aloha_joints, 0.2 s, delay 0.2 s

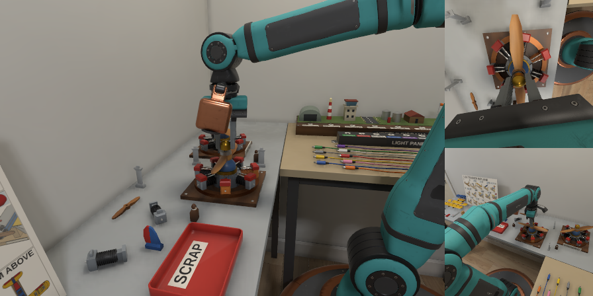R joints -49 -20 122 0 78 -103, 318 295 121, 0 0 -100, -46 -89 0, 26. Camera -307 548 341, 88 -34 -32, -37 -93 -3
[-0.854, -0.342, 2.123, -0.001, 1.354, -1.806, 0.24]

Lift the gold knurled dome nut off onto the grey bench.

[-0.854, -0.342, 2.124, 0.000, 1.357, -2.796, 0.00]
